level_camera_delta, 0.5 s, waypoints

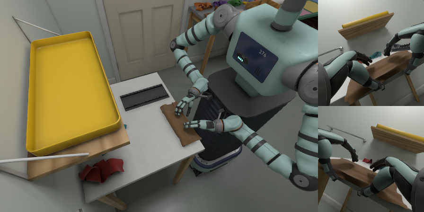R 146 691 461, -26 69 -67, -72 -60 -34, 67, tips 13 -1 104, 18 79 105, 3 79 105. L 176 691 394, -68 69 26, 74 60 31, 68, tips 13 1 105, 18 -79 106, 3 -79 106. Base. Camera 709, 2 80 59, 100 -3 0

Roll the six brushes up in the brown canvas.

R474466476546497465512t500494500i500506500m500507500 L481466460495503442512t500506500i500494500m500493500 B500500500
